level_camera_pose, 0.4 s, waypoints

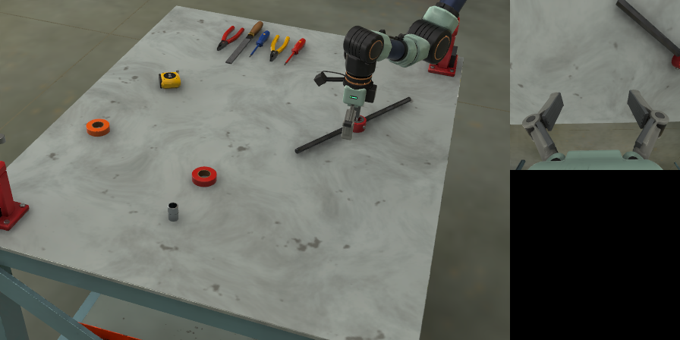R 282 933 1400, 0 100 0, 30 0 95, 96. Base. Camera 1097, 3 61 79, 100 -4 0
R571733600500600500530500595096 B500500500

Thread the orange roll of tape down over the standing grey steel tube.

B624517501
